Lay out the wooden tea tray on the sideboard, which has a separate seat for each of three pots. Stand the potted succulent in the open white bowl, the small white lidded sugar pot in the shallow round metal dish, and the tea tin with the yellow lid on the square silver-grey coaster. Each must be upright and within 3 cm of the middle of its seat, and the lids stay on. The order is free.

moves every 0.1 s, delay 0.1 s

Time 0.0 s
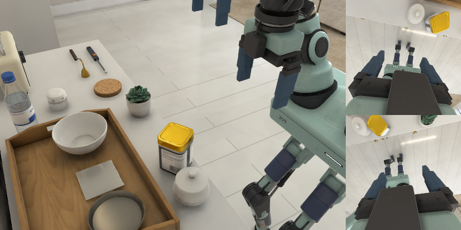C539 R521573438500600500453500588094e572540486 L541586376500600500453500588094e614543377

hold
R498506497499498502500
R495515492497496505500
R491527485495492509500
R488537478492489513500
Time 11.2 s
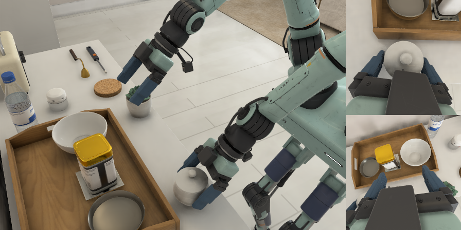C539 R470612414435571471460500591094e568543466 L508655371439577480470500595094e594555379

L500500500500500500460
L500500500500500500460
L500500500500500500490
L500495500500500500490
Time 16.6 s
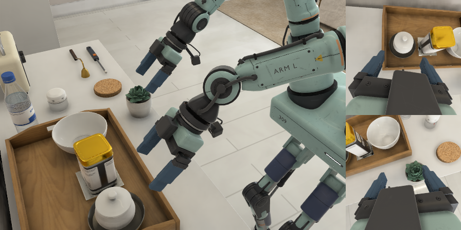C539 R478628450438575478467500595094e572540484 L486623361438576480470500595094e595558372

R505511522501502498500
R502505511
hold
hold
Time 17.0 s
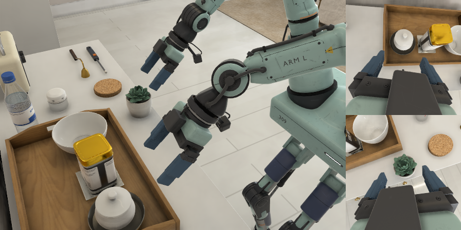C539 R480632459439577480469500595094e572541489 L489621362439577480470500595094e597556372

hold
R496508499
R492516497
R486526496
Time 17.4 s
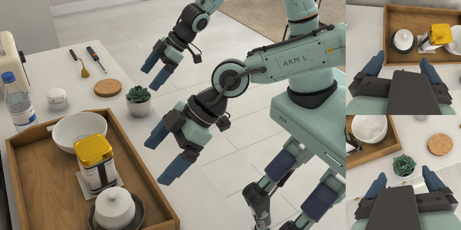C539 R479633459439577481470500595094e571541489 L489621362439577481470500595094e597556372

R482533495
R481536494
R482536494
R485531495
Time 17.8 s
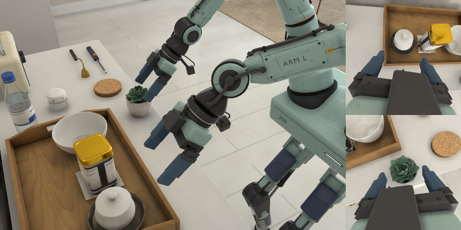C539 R474643457439577481470500595094e563545484 L489621362439577481470500595094e597556372

R488525496
R492517498
hold
R499504499
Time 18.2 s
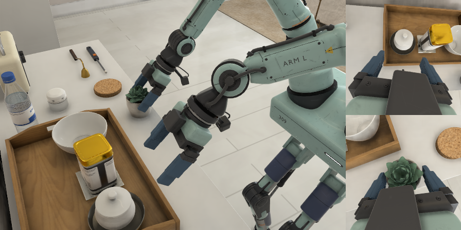C539 R470651456439577481470500595094e555550481 L489621362439577481470500595094e597556372

hold
R500501500
hold
R500500500500499500460
R500500500500499500460
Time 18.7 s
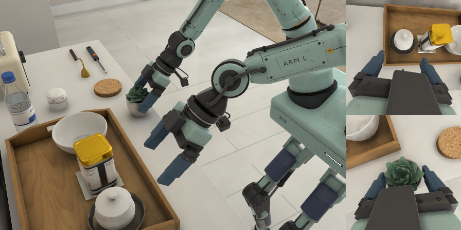C539 R470651456439577481470500595094e554551480 L489621362439577481470500595094e597556372

R500500500500500500460
R500500500500500500490
R500498500500500500490
R500489500500500500490
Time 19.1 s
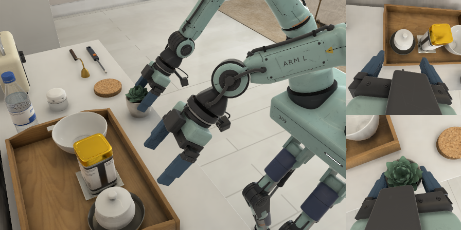C539 R470651456439577481469500595082e554551480 L489621362439577481470500595094e597556372

R500476500
R499460500
R500448500
R500448500
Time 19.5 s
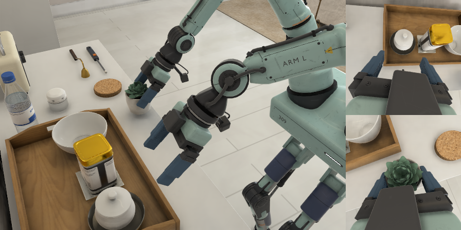C539 R470646456439577481470500595082e557548482 L489621362439577481470500595094e597556372

R500455500
R500471500
hold
hold
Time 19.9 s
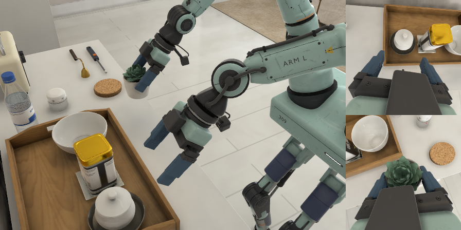C539 R470631456439577481469500595082e565544486 L489621362439577481470500595094e597556372

hold
hold
R492496491
R483494480
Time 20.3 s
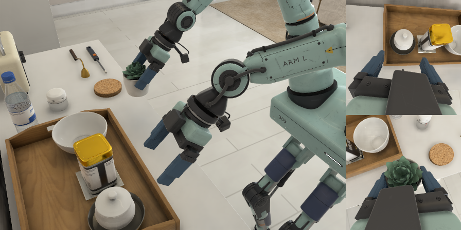C539 R470630456439577481469500595082e565544487 L489621362439577481470500595094e597556372

R470493465e480511471
R461493455e473517462
R456493448
R453494445
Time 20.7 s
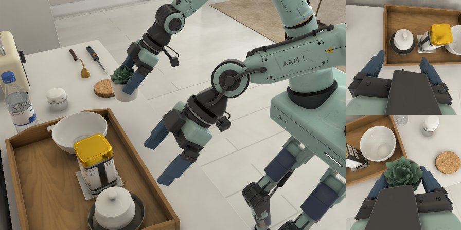C539 R460628446440577481470500595082e560547480 L489621362439577481470500595094e597556372

R453496444
R452499444
R453505445
R456514448
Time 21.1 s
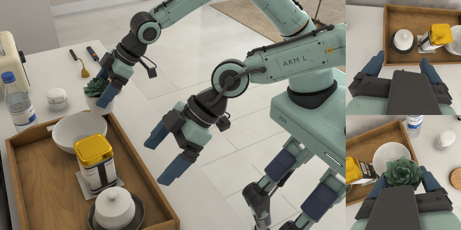C539 R444627428440577481469500595082e548557466 L489621362439577481470500595094e597556372

R466528460
R477539473
R488542486
R494538494
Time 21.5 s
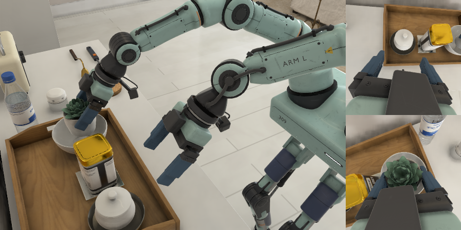C539 R433636416440577481469500595082e538575455 L489621362439577481470500595094e597556372

R498530498
R499522500500500501500
R500513501
hold
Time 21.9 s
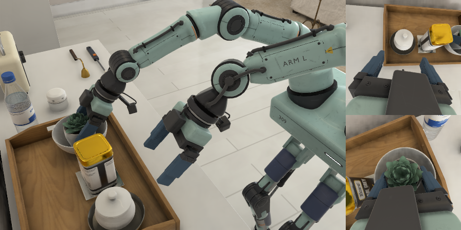C539 R432646415439577480469500595082e535581453 L489621362439577481470500595094e597556372

hold
hold
R500500500500500500514
hold
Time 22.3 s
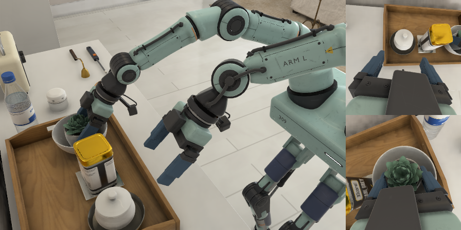C539 R432647415439577481469500595082e535581452 L489621362439577481470500595094e597556372

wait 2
R501500500
R505492502
R511480504
R518465506
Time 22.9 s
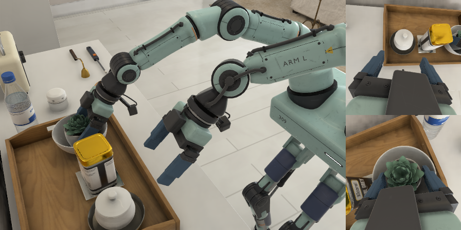C539 R433647415439577481469500595094e536580453 L489621362439577481470500595094e597556372

R525453509
R532447511
R538446513
R543451515
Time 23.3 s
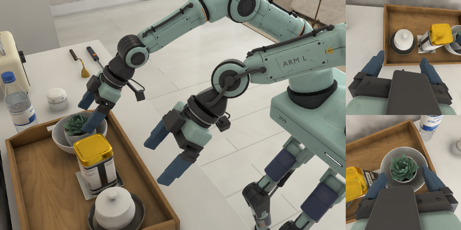C539 R439634417438576480469500595094e542567456 L489621362439577481470500595094e597556372

R545458516
R541467515500500499500
R534476512
R522486508
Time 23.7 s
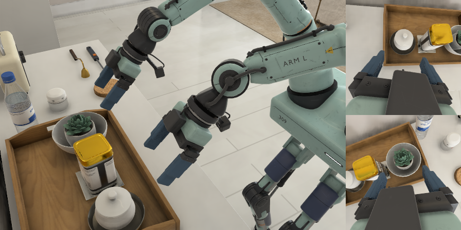C539 R453619422438576480469500595094e555552463 L489621362439577481470500595094e597556372

hold
hold
hold
hold
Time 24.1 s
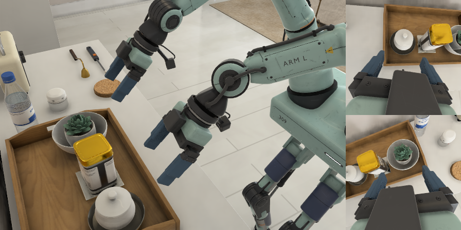C539 R459616424439577480469500595094e559548466 L489621362439577481470500595094e597556372

hold
hold
hold
hold
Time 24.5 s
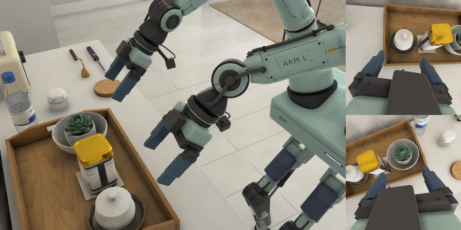C539 R459616424439577480469500595094e559548466 L489621362439577481470500595094e597556372

hold
hold
hold
hold
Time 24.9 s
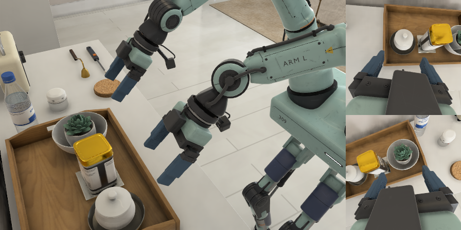C539 R459616424439577480469500595094e559548466 L489621362439577481470500595094e597556372

done
